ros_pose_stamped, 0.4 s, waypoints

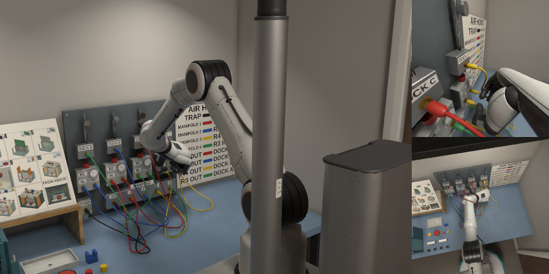R 814 -229 149, 53 -8 -85, -7 -100 5, 4, tips 25 48 155, 25 85 156, 9 62 106, -14 57 94, -31 55 85. Base. Camera -507 652 689, 75 -61 -25, -63 -77 -1
pose: {position: {x: 0.8143, y: -0.2291, z: 0.1487}, orientation: {x: 0.961, y: -0.026, z: 0.275, w: 0.033}}
gripper: {position: 0.0036}
thumb: {thumb_x: 0.0247, thumb_y: 0.0485, thumb_z: 0.1549}
index: {index_x: 0.0254, index_y: 0.0848, index_z: 0.1564}
middle: {middle_x: 0.0091, middle_y: 0.0620, middle_z: 0.1058}
ring: {ring_x: -0.0139, ring_y: 0.0572, ring_z: 0.0940}
little: {little_x: -0.0306, little_y: 0.0555, little_z: 0.0847}
base: {forward: 0.0000, left: 0.0000, turn_left: 0.000}

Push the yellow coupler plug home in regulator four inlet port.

pose: {position: {x: 0.8157, y: -0.2298, z: 0.1479}, orientation: {x: 0.960, y: -0.025, z: 0.278, w: 0.033}}
thumb: {thumb_x: 0.0244, thumb_y: 0.0478, thumb_z: 0.1551}
index: {index_x: 0.0252, index_y: 0.0841, index_z: 0.1565}
middle: {middle_x: 0.0092, middle_y: 0.0623, middle_z: 0.1059}
ring: {ring_x: -0.0139, ring_y: 0.0573, ring_z: 0.0945}
little: {little_x: -0.0301, little_y: 0.0556, little_z: 0.0854}
base: {forward: 0.0001, left: 0.0000, turn_left: 0.000}
